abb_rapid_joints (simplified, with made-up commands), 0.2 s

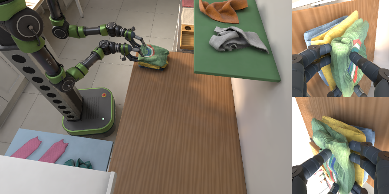R joints -48 -6 99 -90 -57 -88, 529 10 896, 79 -7 -61, -59 16 -79, 29, tips 0 -24 146, 12 22 147, -12 22 146. L joints -2 -16 109 89 -26 85, 555 118 896, 73 -30 -61, 49 -38 78, 29, tips 0 24 146, 12 -23 147, -12 -22 147. Torso joints 626. Base. Camera 488 -829 1766, 5 51 -86, 100 -10 0
T_ROB_R: MoveAbsJ [-48.3,-5.5,99.3,-90.3,-57.3,-88.0], v10, fine, tool0;
T_ROB_R: g_MoveTo 28.5;
T_ROB_R: Set_thumb [0.0,-23.5,145.7];
T_ROB_R: Set_index [11.5,22.2,146.6];
T_ROB_R: Set_middle [-11.5,22.0,146.5];
T_ROB_L: MoveAbsJ [-1.9,-16.2,109.1,89.0,-26.5,84.6], v10, fine, tool0;
T_ROB_L: g_MoveTo 29.3;
T_ROB_L: Set_thumb [0.0,24.0,145.6];
T_ROB_L: Set_index [11.5,-22.5,146.5];
T_ROB_L: Set_middle [-11.5,-22.3,146.6];
Set_torso [626.1];
Set_base [0.0,0.0,0.0];

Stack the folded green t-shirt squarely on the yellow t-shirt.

T_ROB_R: MoveAbsJ [-48.2,-5.5,99.5,-90.2,-57.3,-88.2], v10, fine, tool0;
T_ROB_R: g_MoveTo 31.7;
T_ROB_R: Set_thumb [0.0,-24.7,145.4];
T_ROB_R: Set_index [11.5,24.2,146.4];
T_ROB_R: Set_middle [-11.5,24.1,146.3];
T_ROB_L: MoveAbsJ [-2.3,-16.3,109.5,88.2,-26.2,85.5], v20, fine, tool0;
T_ROB_L: g_MoveTo 31.4;
T_ROB_L: Set_thumb [0.0,25.0,145.6];
T_ROB_L: Set_index [11.5,-23.7,146.5];
T_ROB_L: Set_middle [-11.5,-23.4,146.5];
Set_base [-0.1,0.1,0.0];
